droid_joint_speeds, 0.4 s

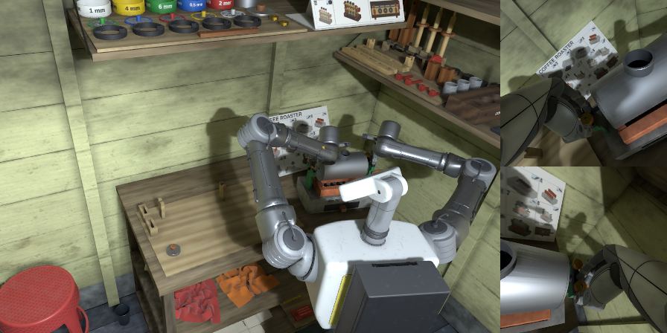R joints 79 68 -71 108 60 -83 82, 717 -313 231, 0 -1 -100, 92 -39 0, 23, tips 15 30 134, 25 69 136, 7 69 135, -11 46 60. L joints 113 35 -102 103 73 -67 105, 683 -34 230, -1 -1 -100, -99 -12 1, 22, tips 15 -31 135, 27 -69 136, 7 -69 136, -11 -47 61. Torso joints 654. Base. Camera -679 480 1202, 81 -14 -58, -12 -99 7

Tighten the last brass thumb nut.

[-0.11, 0.22, 0.17, -0.22, 0.93, 0.99, -2.29, 0.72, -0.001, 0.000, 0.000, 0.001, 0.012, 0.000, 0.000, 0.008, 0.002, 0.000, -0.001, 0.006, 0.09, -0.58, 0.01, -0.79, 0.86, -0.99, 1.25, 0.70, 0.000, 0.007, 0.000, -0.002, -0.013, -0.002, 0.000, -0.014, 0.000, 0.000, 0.008, 0.019, 0.002, 0.000, 0.000, 0.002]
